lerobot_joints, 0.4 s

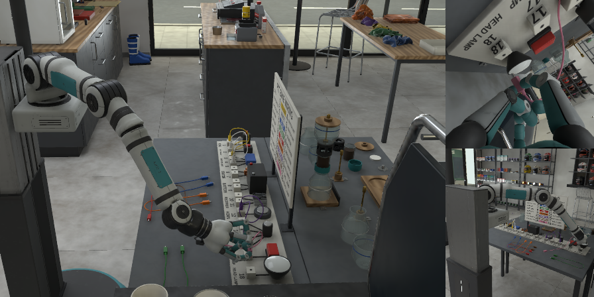R joints 46 85 52 -86 -39 54, 725 -470 111, 84 3 -55, 55 2 84, 38, tips 0 28 100, 12 -2 142, 16 21 108, -16 21 108, -12 -2 143. Torso joints 861. Base. Camera 561 -1636 1022, 6 90 -44, 100 -6 2
{"j1.pos": 46.4, "j2.pos": 85.0, "j3.pos": 52.4, "j4.pos": -86.2, "j5.pos": -38.9, "j6.pos": 53.8, "grip.pos": 24, "thumb_x.pos": 0.0, "thumb_y.pos": 28.0, "thumb_z.pos": 99.5, "index_x.pos": 11.8, "index_y.pos": -2.5, "index_z.pos": 142.3, "middle_x.pos": 15.7, "middle_y.pos": 21.5, "middle_z.pos": 108.3, "ring_x.pos": -16.2, "ring_y.pos": 21.4, "ring_z.pos": 108.4, "little_x.pos": -12.1, "little_y.pos": -1.9, "little_z.pos": 142.5, "t1.pos": 861.2, "forward.pos": 0.0, "left.pos": 0.0, "turn_left.pos": 0.0}

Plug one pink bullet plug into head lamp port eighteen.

{"j1.pos": 46.3, "j2.pos": 84.8, "j3.pos": 52.6, "j4.pos": -86.1, "j5.pos": -38.8, "j6.pos": 53.7, "grip.pos": 24, "thumb_x.pos": 0.0, "thumb_y.pos": 28.0, "thumb_z.pos": 99.6, "index_x.pos": 0.8, "index_y.pos": -1.6, "index_z.pos": 135.5, "middle_x.pos": 15.7, "middle_y.pos": 21.7, "middle_z.pos": 108.7, "ring_x.pos": -16.3, "ring_y.pos": 21.9, "ring_z.pos": 108.9, "little_x.pos": -0.6, "little_y.pos": -0.8, "little_z.pos": 135.4, "t1.pos": 861.2, "forward.pos": 0.0, "left.pos": -0.1, "turn_left.pos": 0.0}
